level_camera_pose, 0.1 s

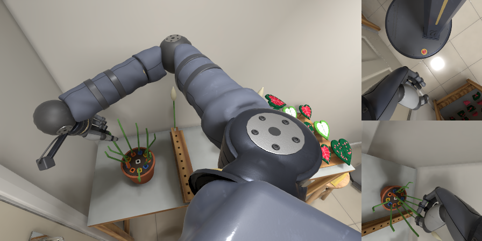R -231 465 335, 57 79 24, -75 37 56, 0, tips 14 26 124, 21 43 117, 5 35 97, -9 33 67, -20 34 63. L -51 1042 -415, 22 59 -78, 9 -80 -59, 21, tips 15 -29 124, 21 -64 125, 4 -65 125, -12 -65 122, -28 -67 109. Base. Head -56 49. Camera 1636, 0 75 66, 100 0 0
R442616334557579524425537556000t500500500i500500500m500500500r500500500l500500500 L487760146522559422509420441021t500500500i500500500m500500500r500500500l500500500 B500500500 E500500

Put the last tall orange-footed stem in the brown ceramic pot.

R442617333557578527424538552000t500507498i500498499m500499499r499500500l501500500 Lm500500501
